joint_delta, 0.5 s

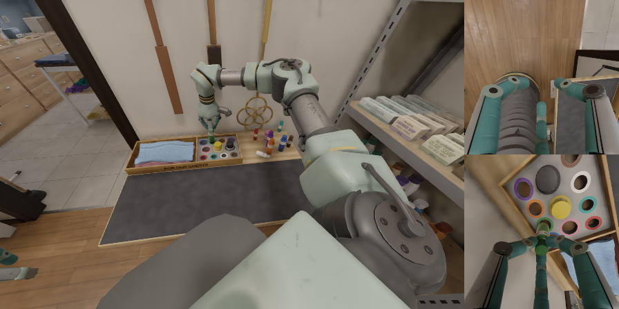R joints 102 38 -109 73 -113 92 95, 626 -309 114, 14 -7 -99, -3 100 -8, 16, tips 0 -16 147, 14 8 146, -15 8 146. L joints 126 64 -125 134 -116 89 41, 390 301 145, 18 1 -98, 98 1 18, 48, tips 0 32 147, 27 -16 147, -28 -16 147. Torso joints 269. Base. Head -36 46. Camera 91 -46 546, 56 -41 -72, -58 -81 0

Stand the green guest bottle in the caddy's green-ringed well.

R499494498474520519468486t500509496i489491493m509494496 L500500500500500500500501t500500500i500500500m501501500 B500500500
